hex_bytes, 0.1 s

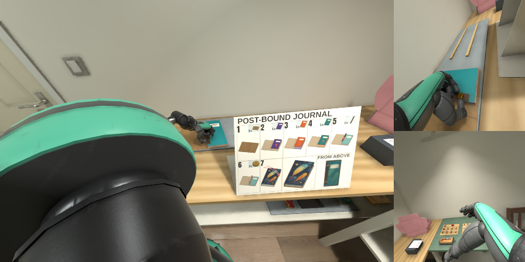R 513 -37 -268, 34 60 73, 94 -24 -24, 96, tips 15 -12 123, 21 106 124, 4 106 125, -13 107 122, -28 104 102. L 17 499 495, 14 99 -7, -77 7 -63, 9, tips 17 -30 106, 18 -64 108, 7 -44 73, -10 -40 65, -21 -39 59. Base. Head 58 38. Camera 531, -5 65 75, 100 8 0

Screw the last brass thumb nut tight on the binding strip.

8008008008008008000008008008008008008008008008008008008008008008008008097FC84D7DD5DDE85800800800800800800800800800800800800800800800800800800800800
